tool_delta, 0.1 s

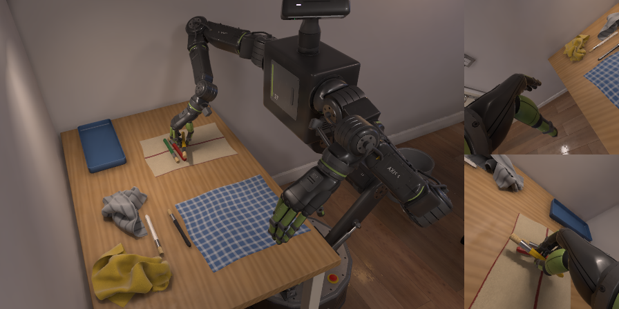R -214 837 1189, 0 100 0, -97 0 -25, 9, tips 16 36 124, 21 61 126, 4 60 125, -12 57 121, -28 57 109. L 116 606 559, 0 100 0, 91 0 42, 96, tips 15 12 123, 21 -106 124, 4 -106 125, -13 -107 122, -28 -104 102. Base. Camera 1672, -2 60 80, 100 4 0

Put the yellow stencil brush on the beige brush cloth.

R482504507500500485491t499515495i499488496m501496499r500498500l500500500 L500500500500500500500 B500500500
